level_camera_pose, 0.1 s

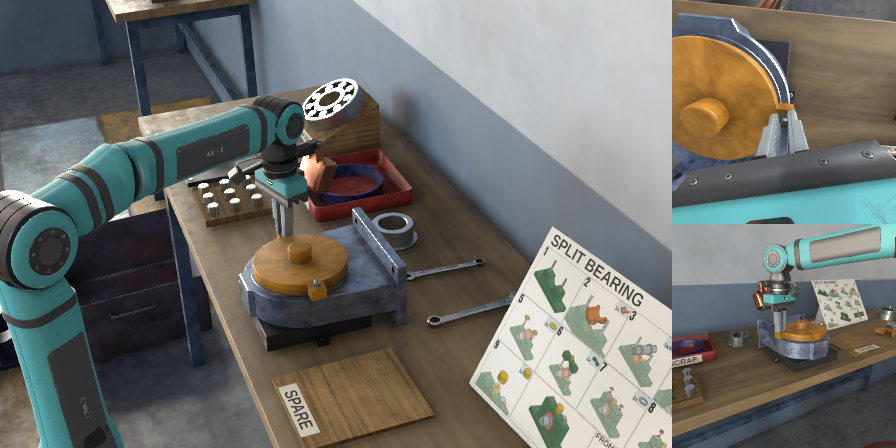R -142 925 1583, -1 100 0, -60 0 80, 12. Camera 1054, -2 50 86, 100 5 0
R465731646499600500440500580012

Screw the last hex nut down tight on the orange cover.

R465731646500600500500500600000
